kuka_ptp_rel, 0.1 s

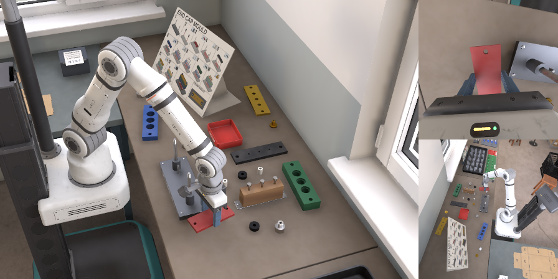R joints 47 24 113 0 43 118, 381 -349 803, 0 0 -100, -25 97 0, 57. Torso joints 353. Base. Camera 69 -1370 2015, 22 73 -65, 96 -29 0

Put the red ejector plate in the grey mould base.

PTP_REL {A1 -1.39, A2 -1.08, A3 0.71, A4 -0.04, A5 0.26, A6 -2.83}
GRIP(47.5)
